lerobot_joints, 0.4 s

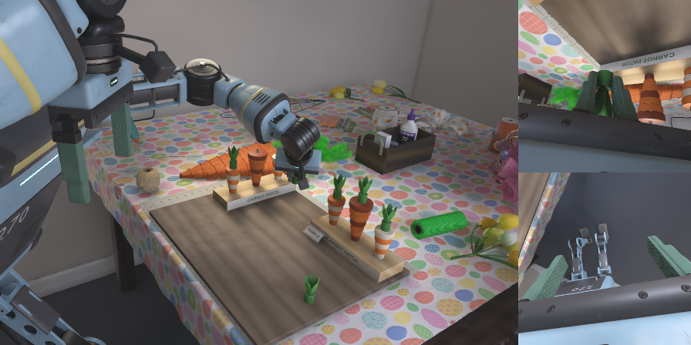R joints 158 43 -81 104 -51 115 -109, 378 -209 455, 0 0 -100, 0 -100 0, 110. L joints 127 40 -110 77 70 -97 -54, 604 422 136, 0 58 -81, -100 0 0, 20. Torso joints 377. Base. Camera 610 -663 704, -9 88 -46, 99 12 5
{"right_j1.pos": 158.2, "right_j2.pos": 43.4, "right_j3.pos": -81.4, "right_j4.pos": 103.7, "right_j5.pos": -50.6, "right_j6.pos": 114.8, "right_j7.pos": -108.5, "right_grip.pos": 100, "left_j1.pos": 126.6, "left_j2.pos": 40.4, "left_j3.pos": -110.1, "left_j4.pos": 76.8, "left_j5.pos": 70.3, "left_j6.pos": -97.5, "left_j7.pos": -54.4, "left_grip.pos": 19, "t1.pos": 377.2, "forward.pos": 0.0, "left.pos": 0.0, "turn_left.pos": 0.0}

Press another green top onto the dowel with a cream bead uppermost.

{"right_j1.pos": 158.2, "right_j2.pos": 43.5, "right_j3.pos": -81.4, "right_j4.pos": 103.7, "right_j5.pos": -50.6, "right_j6.pos": 114.8, "right_j7.pos": -108.5, "right_grip.pos": 100, "left_j1.pos": 129.4, "left_j2.pos": 48.3, "left_j3.pos": -111.0, "left_j4.pos": 73.9, "left_j5.pos": 72.5, "left_j6.pos": -101.4, "left_j7.pos": -53.2, "left_grip.pos": 10, "t1.pos": 377.2, "forward.pos": 0.0, "left.pos": -0.1, "turn_left.pos": 0.0}
